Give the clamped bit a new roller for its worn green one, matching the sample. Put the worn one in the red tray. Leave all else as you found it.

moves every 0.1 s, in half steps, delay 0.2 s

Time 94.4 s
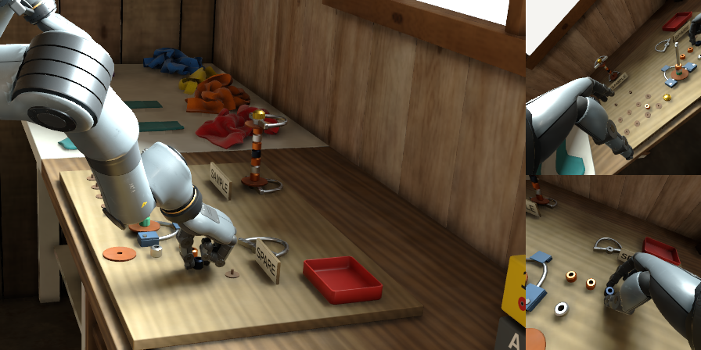C519 R485647581483594530595507531006t516530623i525560625m506545565r487542558e450555483 L415597664499600500403499478096t517513622i529394623m506393625r482393621e341623663

R500498500t501499501i500501500
Rt501498500
Rt500498500i500502500
Rt500498500i500502500
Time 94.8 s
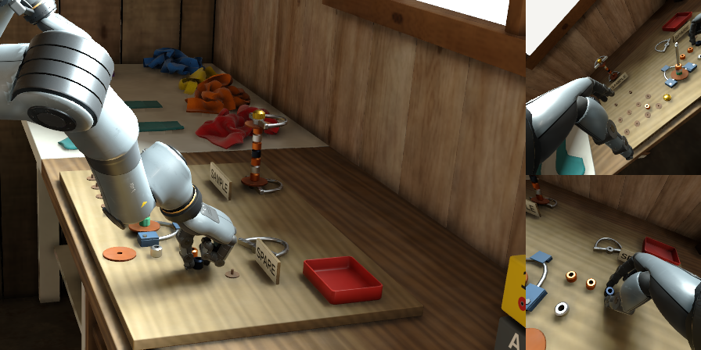C519 R485647581483594530595507531007t516529624i525560625m506545565r487542558e450555483 L415597664499600500403499478096t517513622i529394623m506393625r482393621e341623663

R500496500t500495500i501507500m500500502r500499501
R498482504m500499505r500499504
R490466511t501498500m500500506r500499505
R471462533m500500506r500499505e501470516
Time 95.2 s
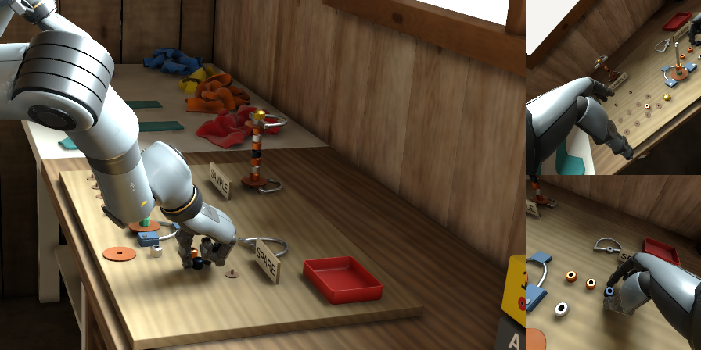C519 R485647581483594530595507531012t516526624i525564625m506545566r487542558e450554483 L415597664499600500403499478096t517513622i529394623m506393625r482393621e341623663

R451466554m500500504r500499505
R441472568m500500503
R439476572
R439478572m500500501e514490560
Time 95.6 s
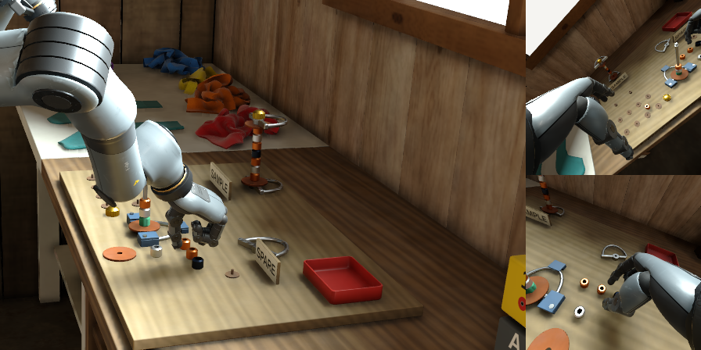C519 R481641586483594530595507531016t517524624i525568625m506544573r487541564e450550487 L415597664499600500403499478096t517513622i529394623m506393625r482393621e341623663

R440478571e512484564
R446484565
R456492558
R468500546
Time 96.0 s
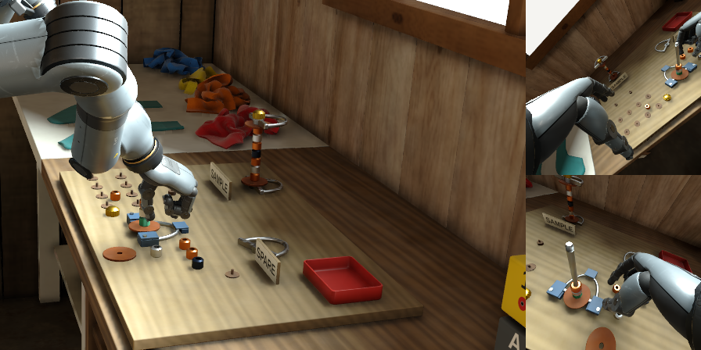C519 R466635603483594530595507531016t517524624i525568625m506544575r487540566e453548499 L415597664499600500403499478096t517513622i529394623m506393625r482393621e341623663

R478506533
R490504518
hold
hold
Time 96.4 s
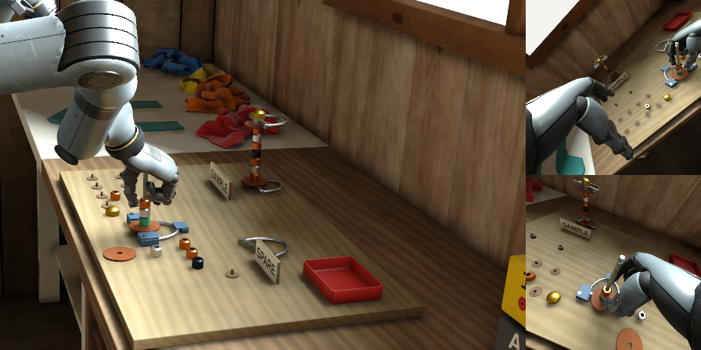C519 R458635613483594530595507531016t517524624i525568625m506544575r487540566e454549509 L415597664499600500403499478096t517513622i529394623m506393625r482393621e341623663

hold
hold
Rt500503500i500496500
Rt500506500i500494500
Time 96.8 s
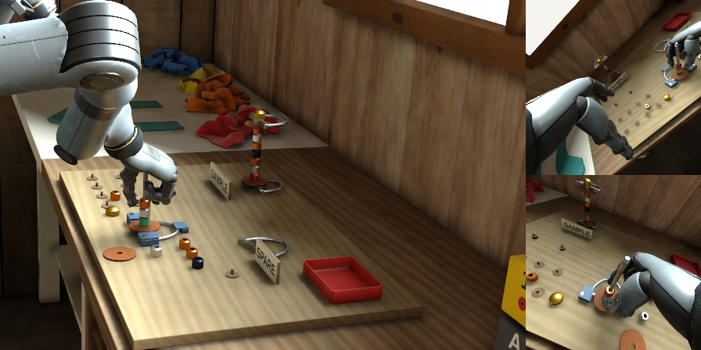C519 R458635614483594530595507531016t517524624i525568625m506544575r487540566e454549510 L415597664499600500403499478096t517513622i529394623m506393625r482393621e341623663

Ri500493500
Rt500505500i500493500
Rt500504500i500493500
Rt500501500i500497499
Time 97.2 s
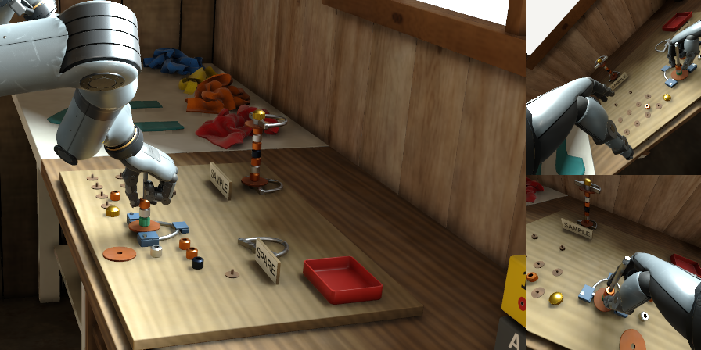C519 R458635614483594530595507531008t517529624i525563626m506544575r487540566e454549510 L415597664499600500403499478096t517513622i529394623m506393625r482393621e341623663

Rt500504498i499493497m500500499
Rt501509497i499490496m500500497r500500497
R497498499t501511497i499488496
R499484498m500500497r500500497
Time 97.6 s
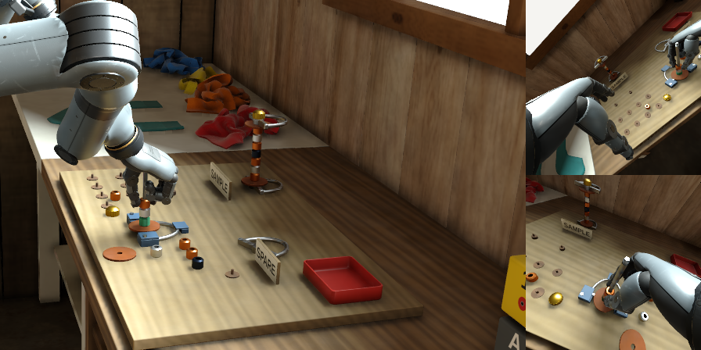C519 R458635614483594530595507531006t517530624i525560625m506544574r487540566e454549510 L415597664499600500403499478096t517513622i529394623m506393625r482393621e341623663

R500468500m500500497r500500497e492470495
R500446500m500500497r500500497
R500426500m500500497r500500497
R500416500
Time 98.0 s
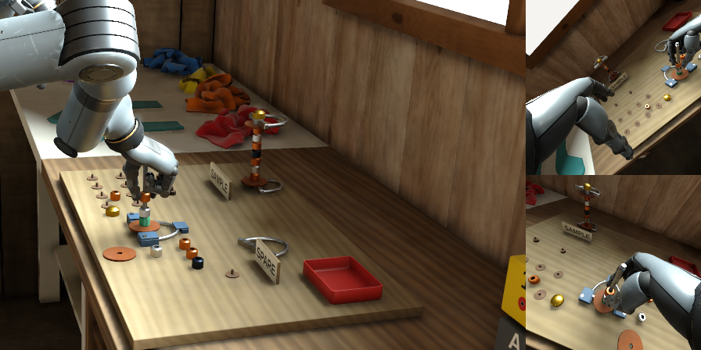C519 R458630614483594530595507531005t516531623i525560625m506544570r487540562e454547510 L415597664499600500403499478096t517513622i529394623m506393625r482393621e341623663

R502414499t503510497m500500497r500501497e478446483
R500412500
R506420499
R541458493m500500497r500501498
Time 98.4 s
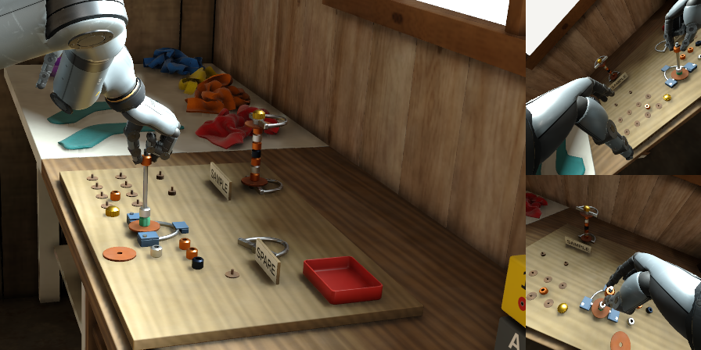C519 R458612614483594530595507531005t516531623i525560625m506544567r487541559e450536506 L415597664499600500403499478096t517513622i529394623m506393625r482393621e341623663

R580500488
R599530485498500501500t503509498i499491497m500501498r500501499e508520495
R597544486t502505499i499494498e512524500
R581564487m500500501r500500501e518538505
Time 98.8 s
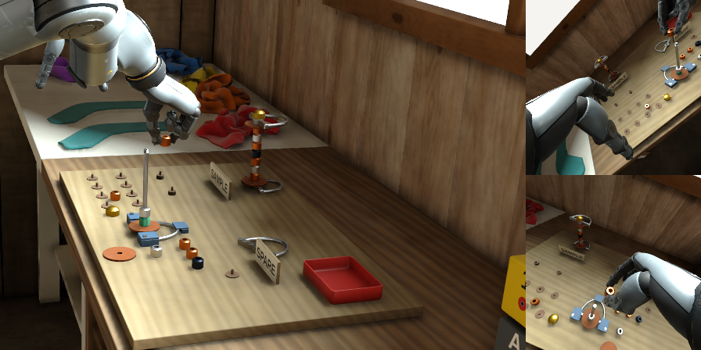C519 R468606613483594530595508532005t516531623i525560625m506544564r487542557e448533502 L414597664499600500403499478096t517513622i529394623m506393625r482393621e341623663

R564582488t502506499i499493498m500500502r500500502e521548511
R544594491t502508498i499492497r500500501e522556512
R532602494t502509498i499491497m500501500e521562515
R518606496t502510498i499490497m500500499r500500499e520568516
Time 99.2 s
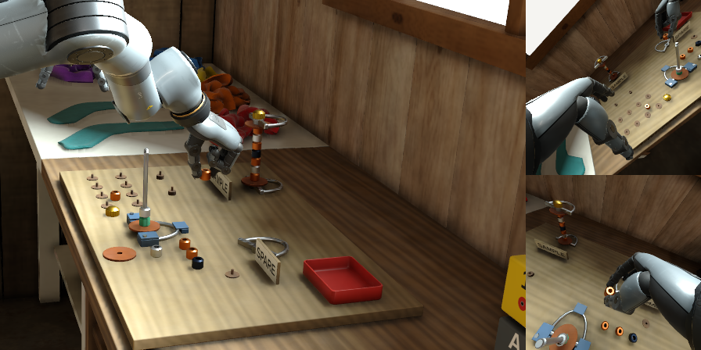C519 R485620610482594529595508531006t517530623i525560625m506545565r487542558e451540504 L415597664499600500403499478096t517513622i529394623m506393625r482393621e341623663

R508604497t502511497i499489496e516568514
R500582500m500500499e511558510
R497556499r500501499e506540506
R498526501
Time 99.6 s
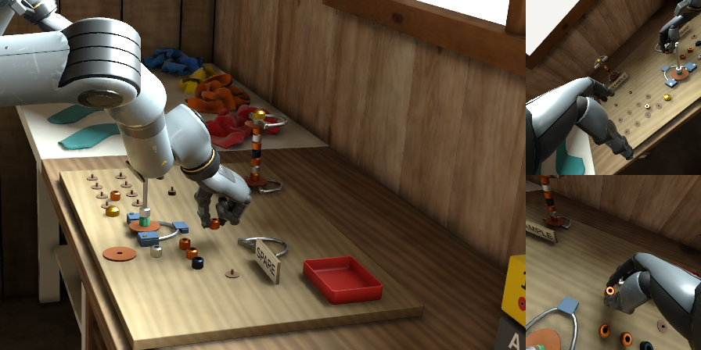C519 R489643609482594529595508531006t517530623i525560625m506545564r487542557e455554507 L415597664499600500403499478096t517513622i529394623m506393625r482393621e341623663

R500508500t502507499i499493498
Rt502509498i499492498
Rt503510497i499491497
Rt503512497i499490496
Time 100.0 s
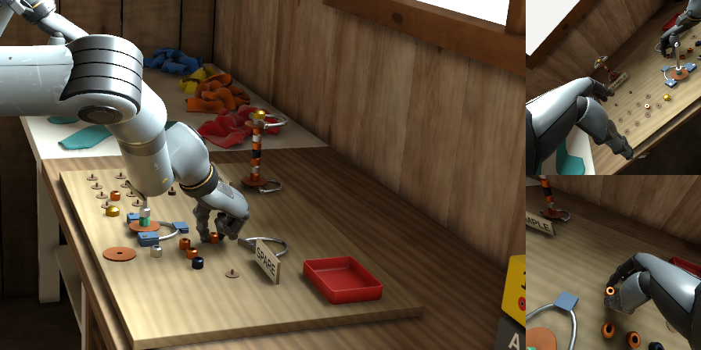C519 R489647609483594530595507531006t517530623i525559625m506545564r486543556e456559508 L415597664499600500403499478096t517513622i529394623m506393625r482393621e341623663

Rt503511497
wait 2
R500502500t501505499i499495499
R500500500t499500500i500500501
Rt500499500i500501500
Rt500498500i500501499
Ri500502499
R497498499t500498500i500503500
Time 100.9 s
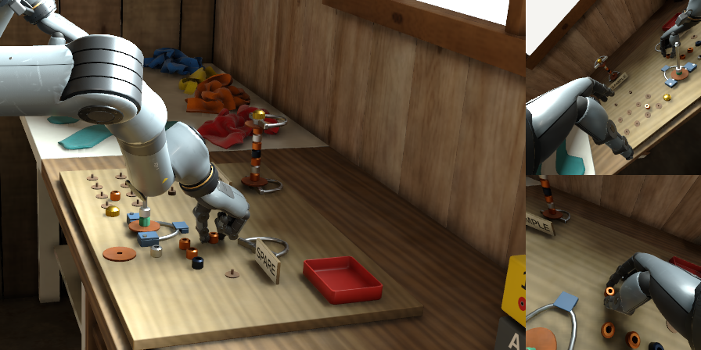C519 R489647610483594530595507531008t516528624i525560625m506545564r486543556e456559508 L415597664499600500403499478096t517513622i529394623m506393625r482393621e341623663

R493482500t501494500i501509500m500499504r500498504
R486466500t501495500i501509500m500500506r500497506
R456462497t500498500i500505500m500500506r500497507
R424470496t500501500m500500506r500499506e496480482
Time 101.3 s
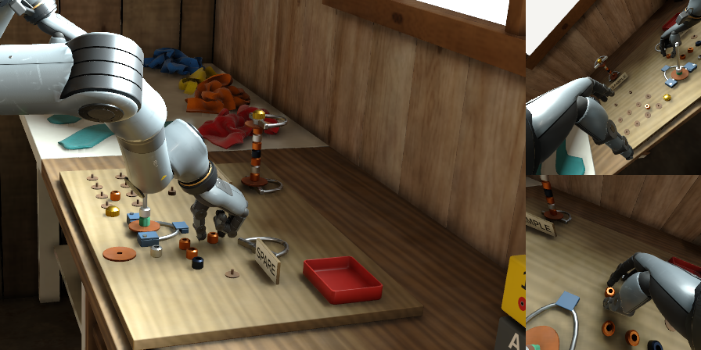C519 R488645610483594529595507531015t517524624i525566625m506544566r487542558e456558508 L415597664499600500403499478096t517513622i529394623m506393625r482393621e341623663

R405478496m500499505r500500504e496484486
R405484499i500499500m500499504r500500503e497490492
R414490507e500500504
R431494518r500500501e502500518
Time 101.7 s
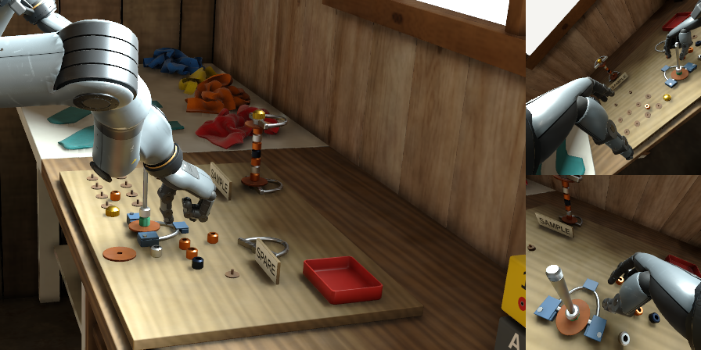C519 R475639609483594529595507531017t517524624i526569625m506544573r487540565e455554504 L415597664499600500403499478096t517513622i529394623m506393625r482393621e341623663

R450502526e504504528
R470508528e503506531
R488506519
R497502507
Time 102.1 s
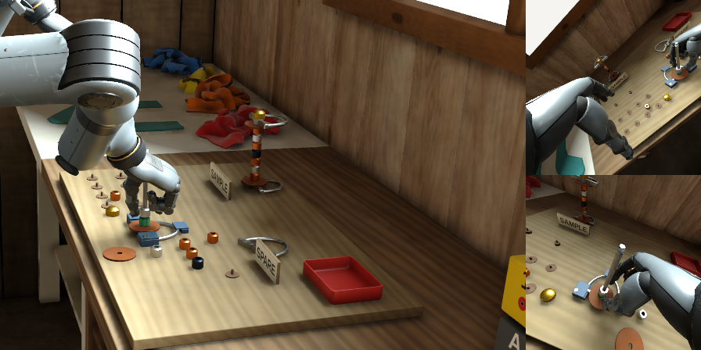C519 R459638612483594529595507531016t517524624i525569625m506544575r487540567e455554507 L415597664499600500403499478096t517513622i529394623m506393625r482393621e341623663

hold
hold
Rt500503500i500498500
Rt500505500i500496500
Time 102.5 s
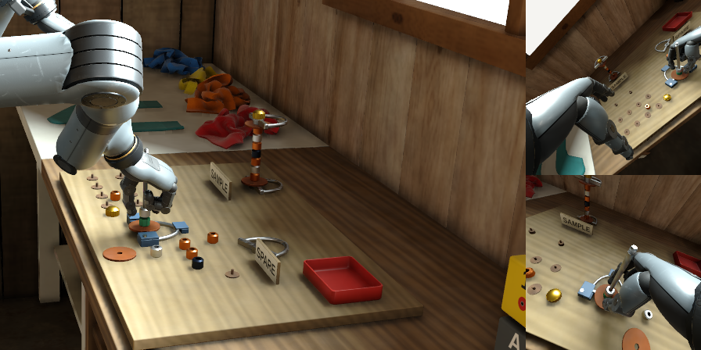C519 R458639614483594529595508531016t517524624i525568625m506544575r487540567e455555510 L415597664499600500403499478096t517513622i529394623m506393625r482393621e341623663

hold
Rt500504500i500496500
Rt500504500i500496500
Rt500504500i500496500
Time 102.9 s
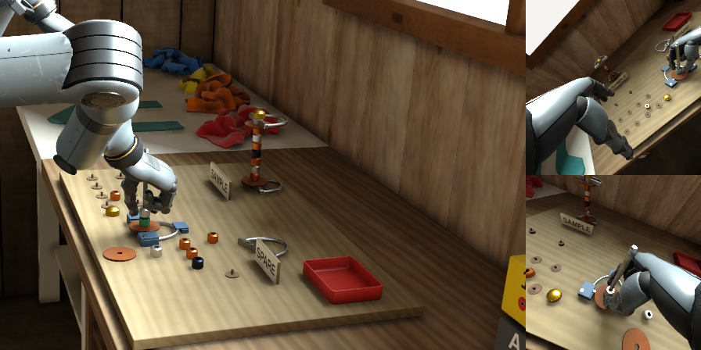C519 R458639614483594529595508531010t517528624i525565625m506544575r487540567e455555510 L415597664499600500403499478096t517513622i529394623m506393625r482393621e341623663

Rt500504500i500496500
Rt500503499i500497499
Rt501506498i500494498m500500498r500500498
Rt501510497i499491497m500500497r500500497
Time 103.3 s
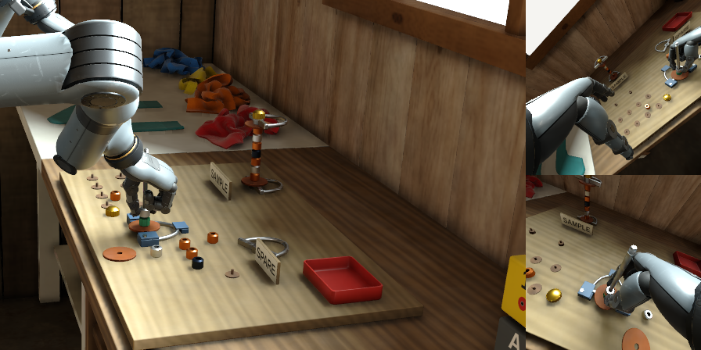C519 R458639614483594529595508531006t517531624i525562625m506544575r487540567e455555510 L415597664499600500403499478096t517513622i529394623m506393625r482393621e341623663

R500496500i499491497m500500497
R500482500i499490497m500500497r500500497
R502462499m500500497r500500497
R502436499t502510498m500500497r500500497
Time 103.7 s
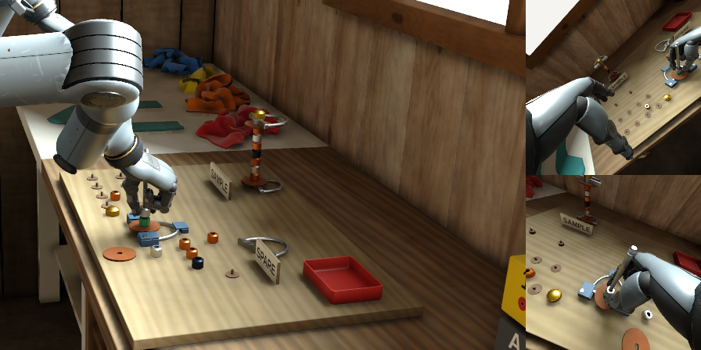C519 R458639614483594529595508531004t516532623i525562625m506544572r487540564e455555510 L415597664499600500403499478096t517513622i529394623m506393625r482393621e341623663

R502416499m500500497r500500497e487444482
R500406500e482438483
R500402500t503510497m500500497r500501497e480442479
R502404499500500500500e478448481
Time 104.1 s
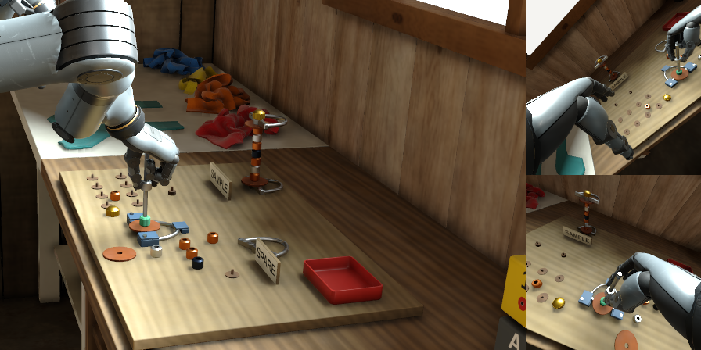C519 R458624614483594530595507531004t516532624i525561625m506544568r487540560e454547507 L415597664499600500403499478096t517513622i529394623m506393625r482393621e341623663

R503414493e477452479
R514460465m500501498r500501499e483478458
R524510433e489508434
R531544414e492526423
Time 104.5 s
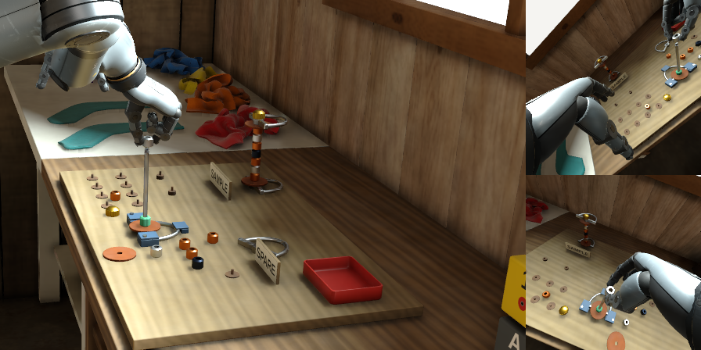C519 R458605613483594530595507531004t516532623i525561625m506544565r487541558e449535503 L415597664499600500403499478096t517513622i529394623m506393625r482393621e341623663

R533556413e489532426
R530564420e488534432
R525572427e488538444
R521582440
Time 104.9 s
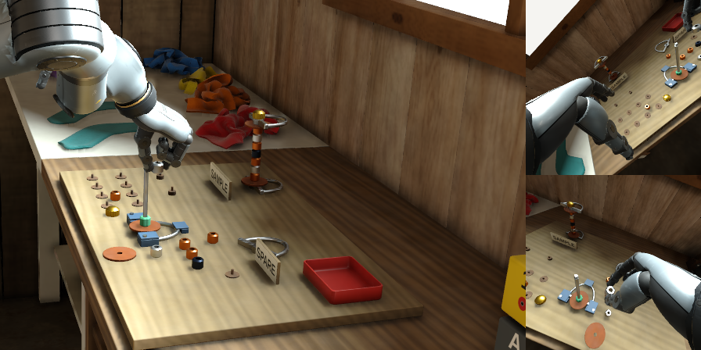C519 R464612597483594530595507531005t516532623i525561625m506545564r487542557e447539487 L415597664499600500403499478096t517513622i529394623m506393625r482393621e341623663

R515590453
R512596466
R508596479e514550503
R501578490
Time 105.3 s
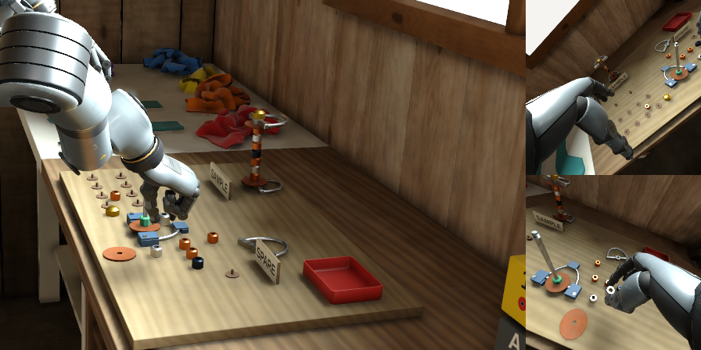C519 R470632583483594529595507531005t516532623i525561625m506545564r487542557e446549478 L415597664499600500403499478096t517513622i529394623m506393625r482393621e341623663

R499552498
R500526500
R499508498
hold
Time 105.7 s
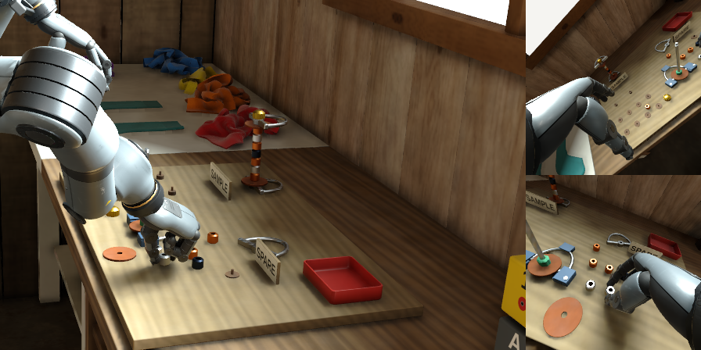C519 R470647581483594529595508531005t516532623i525561625m506545564r487542557e448558479 L415597664499600500403499478096t517513622i529394623m506393625r482393621e341623663

hold
hold
R501500502t502505499i500495499
R501498502t500501500i500499500
R500498500t500499500i500501500
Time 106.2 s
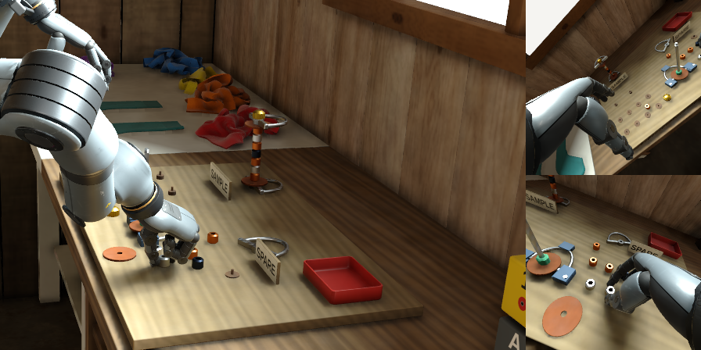C519 R470647581483594530595507531005t516532623i525562625m506545564r487542557e448559479 L415597664499600500403499478096t517513622i529394623m506393625r482393621e341623663

Rt500498500i500501500
Rt500498500i500502500
R500496500t500497500i500503500
R500482500t500495500i500505500m500499504r500499503
R499464503m500499507r500499505
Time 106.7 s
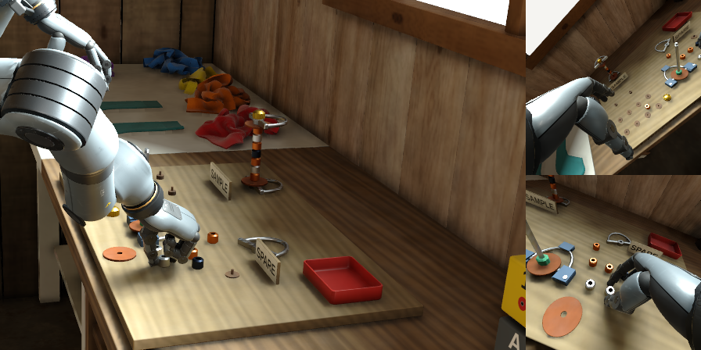C519 R470647581483594530595507531008t516530624i525563625m506545564r487542557e448559479 L415597664499600500403499478096t517513622i529394623m506393625r482393621e341623663

R496446517m500499507r500498506
R489440535t501498500m500500506r500500506
R481468559m500500504r500500504e519482549
R475506577r500500503e532504574
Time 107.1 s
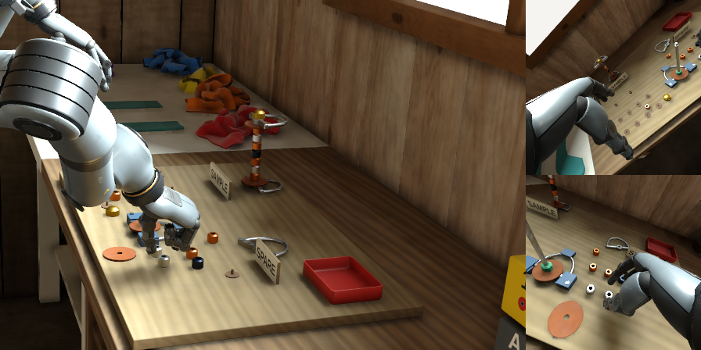C519 R470640582483594530595507531014t516525624i525568625m506543570r487540562e447555478 L415597664499600500403499478096t517513622i529394623m506393625r482393621e341623663

R472526586m500500502e535522586
R472528586e529528588
R471522575e520526577
R473518559e513522558
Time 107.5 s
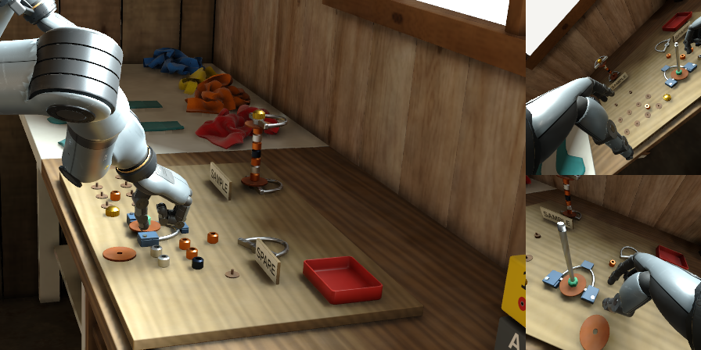C519 R465639598483594529595508531016t517524624i525569625m506543574r487540566e453555492 L415597664499600500403499478096t517513622i529394623m506393625r482393621e341623663

R477512545e508516550
R482508532
R490504518
hold
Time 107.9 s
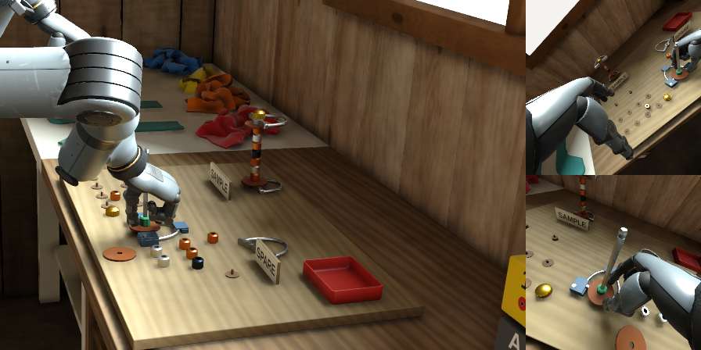C519 R459643611483594529595508531016t517524624i525569625m506543575r487540566e456559507 L415597664499600500403499478096t517513622i529394623m506393625r482393621e341623663

hold
hold
hold
Rt500503500i500496500
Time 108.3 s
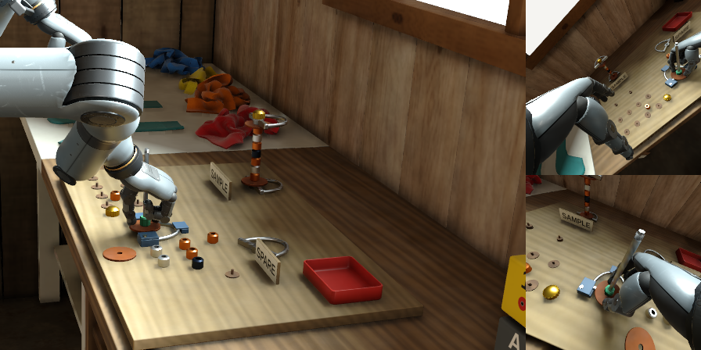C519 R458643614483594529595507531016t517524624i525568625m506543575r487540566e456560509 L415597664499600500403499478096t517513622i529394623m506393625r482393621e340622663

Rt500505500i500494500
Rt500505500i500494500
Rt500505500i500493500
Rt500504500i500498499
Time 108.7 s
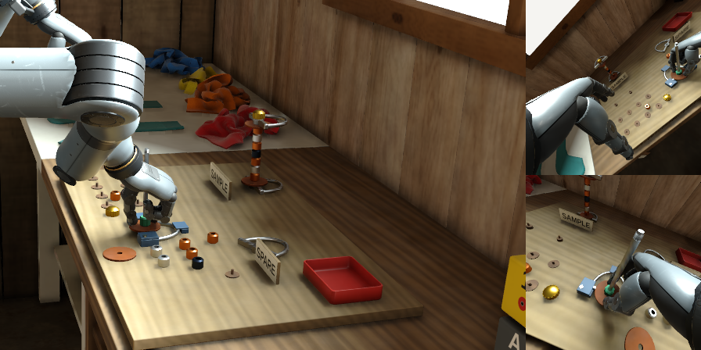C519 R458643614483594530595507531012t517526624i525565625m506543575r487540566e456560509 L415597664499600500403499478096t517513622i529394623m506393625r482393621e340622663

Rt500504500
Rt500501500i500495499
Rt500505498i499490498m500500499r500500499
Rt500506498i499488497m500500497r500500497
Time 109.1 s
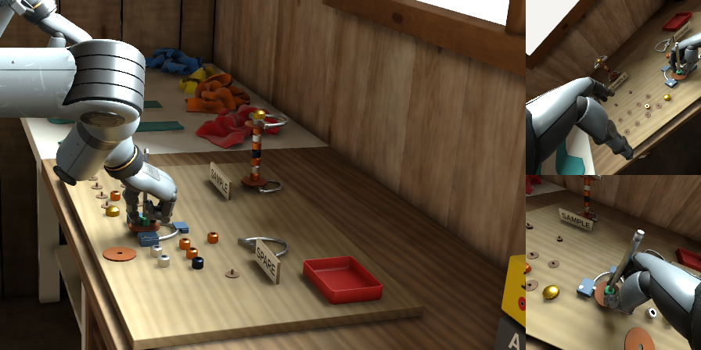C519 R458643614483594530595507531006t517531624i525563625m506543575r487540566e456560509 L415597664499600500403499478096t517513622i529394623m506393625r482393621e340622663

hold
R498496501t501508498m500500497r500500497
R499478498t502508498i499489497m500500497r500500497
R499454498t502509497i499489496m500500497r500500497
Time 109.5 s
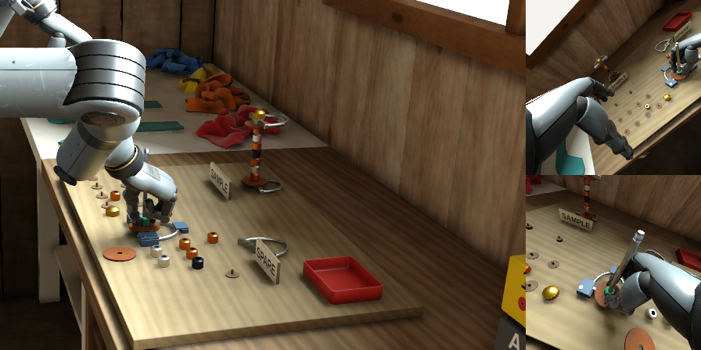C519 R458643614483594530595507531005t516531623i525561625m506544572r487540564e456560509 L415597664499600500403499478096t517513622i529394623m506393625r482393621e340622663

R500426500t502509498m500500497r500500497
R500406500t502506499i499492498m500500497r500500497e487434482
R500394500t502504499i499495498m500500497r500501498e482428483
R500394500t502505499i499494498m500501498e480434479
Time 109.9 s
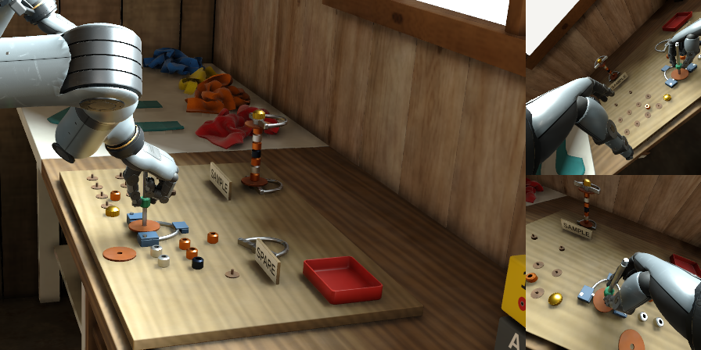C519 R458634614483594530595507531005t516531623i525560625m506544569r487540561e456555507 L415597664499600500403499478096t517513622i529394623m506393625r482393621e340622663

R502392499t502506498i499493497r500502500e478440481
R507404496500502500500t502508498i499492498m500501499r500501500e478450481
R538444481500508500500t502509498i499491497m500500498r500501499
R569492464498516501500t501508498i499492498m500500498
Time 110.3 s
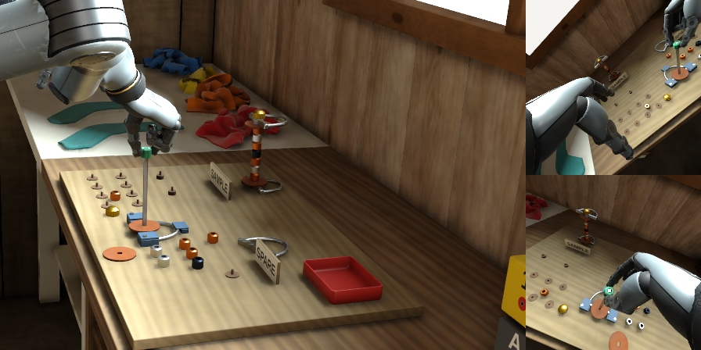C519 R458609614483594530595507531006t517530623i525560625m506544566r487542559e451541503 L415597664499600500403499478096t517513622i529394623m506393625r482393621e341623663

R591524452498522501500t501505499i499495498m500500499
R594536450500524500500m500500502r500500501e502518473
R592538451500524500500t502505499e502516480
R591536452499522498500r500499502
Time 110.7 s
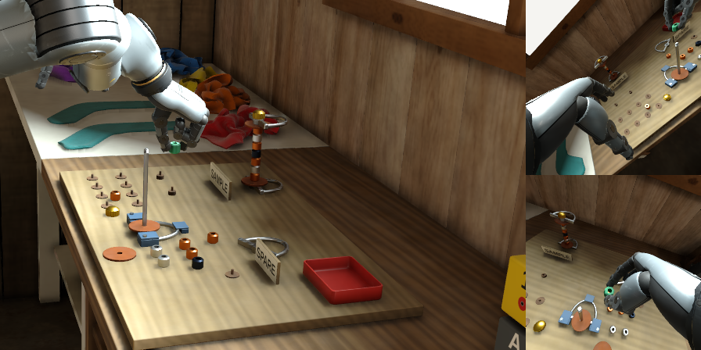C519 R473607606486594531598508519006t516530623i525560625m506545564r487542558e450539497 L415597664499600500403499478096t517513622i529394623m506393625r482393621e341623663

R589534454499522498500t502506499m500500501
R592536451500524500500t501505499
R592536451502524499500
R592536451501522497500m500500501e507520503
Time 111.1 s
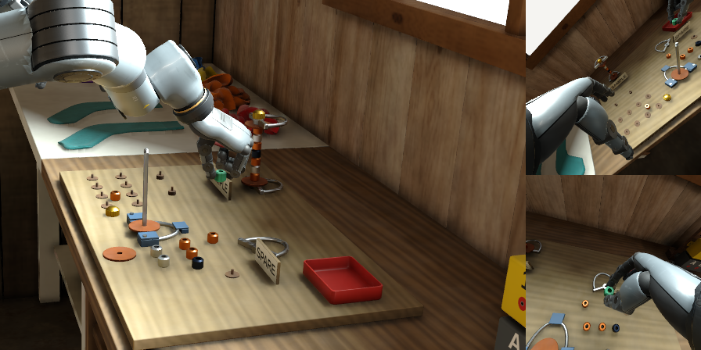C519 R493615596492594533600508502006t517530624i525560625m506544567r487541560e450544493 L415597664499600500403499478096t517513622i529394623m506393625r482393621e341623663

R591536452499522498500t501507498i499494498e507518507
R591534452500524500500t501506499e509522511
R591536452500524500500t502507498i500493498m500500499e510524515
R591536452499524498500t502508498i499492498m500500498r500501499
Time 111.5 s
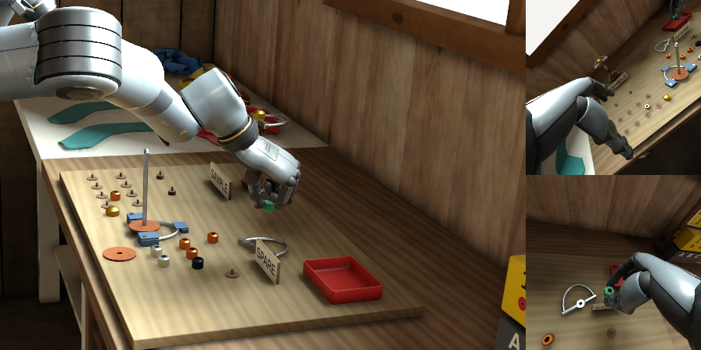C519 R514623586498594534599508485006t517530623i525560625m506544567r487541560e452549493 L415597664499600500403499478096t517513622i529394623m506393625r482393621e341623663

R589534454499522498500t502509498i499491498m500500497r500501498
R582534458500520500500t502510498i499489497
R556534469501514497500t502511497i499488496r500501498
R530530484501508497500m500500499
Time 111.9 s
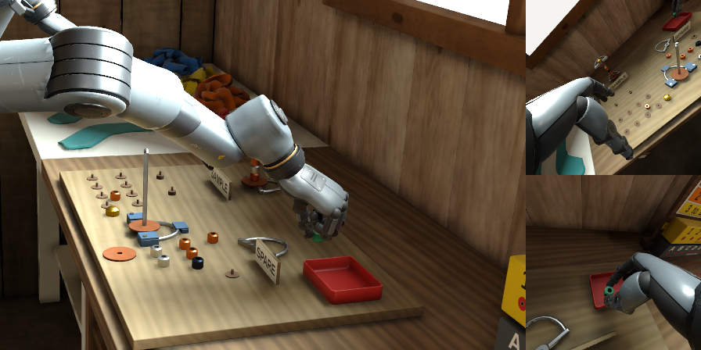C519 R534630575503594534595508469006t517531623i525560626m506545565r487542558e454555497 L415597664499600500403499478096t517513622i529394623m506393625r482393621e341623663

R511518495t502509498i499490497
R502506499500502500500t502505499i499494498
Ri499495498m500500501r500499501
Rm500500502r500499502
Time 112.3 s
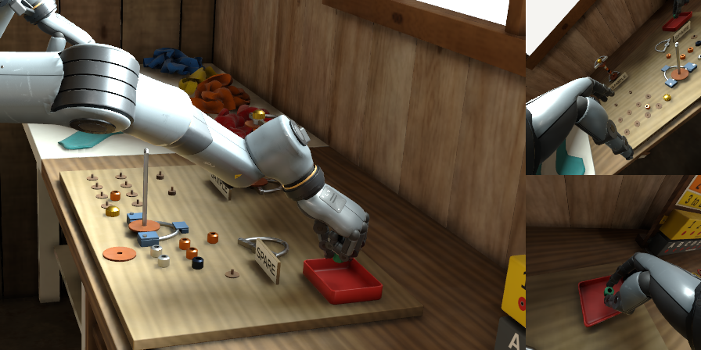C519 R540636572505594534593508464005t517530623i525560626m506545564r486543557e455560501 L415597664499600500403499478096t517513622i529394623m506393625r482393621e341623663

R500498500m500500503
Rr500499502
hold
hold
R504510502
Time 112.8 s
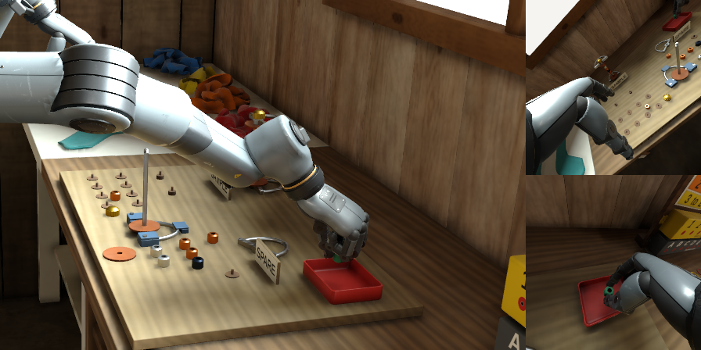C519 R540636572506594534593508463006t517530624i525560625m506544567r487541560e455560501 L415597664499600500403499478096t517513622i529394623m506393625r482393621e341623663

R508522505
R506532506e504516518
R503532505e502512515
R501528502
R499522498
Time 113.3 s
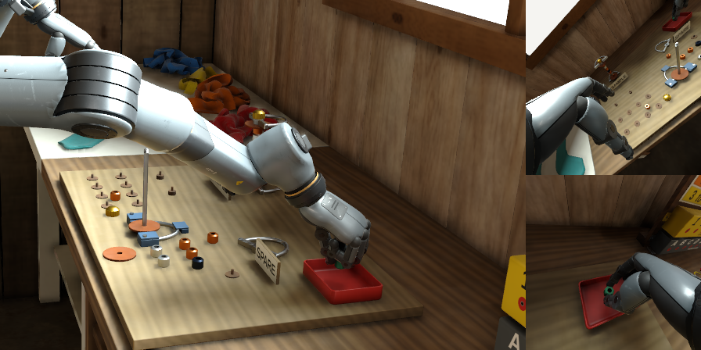C519 R541640573506594534593508463006t517530624i525560625m506545567r487541560e456562503 L415597664499600500403499478096t517513622i529394623m506393625r482393621e341623663

R499512498
hold
hold
R498500501
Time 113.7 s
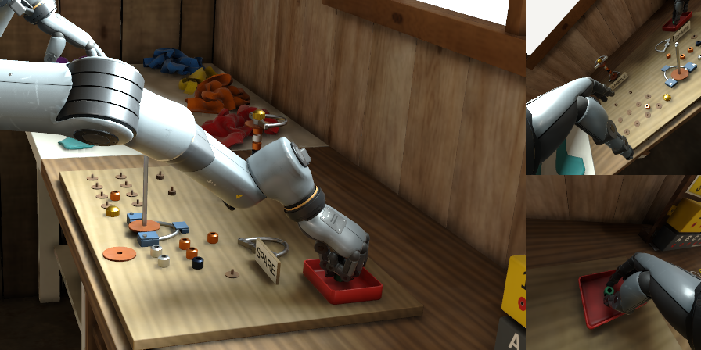C519 R541645573506594534593508463006t517530624i525560625m506545567r487541560e456565504 L415597664499600500403499478096t517513622i529394623m506393625r482393621e341623663

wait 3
R500502500
R500504500
R500504500
R500504500
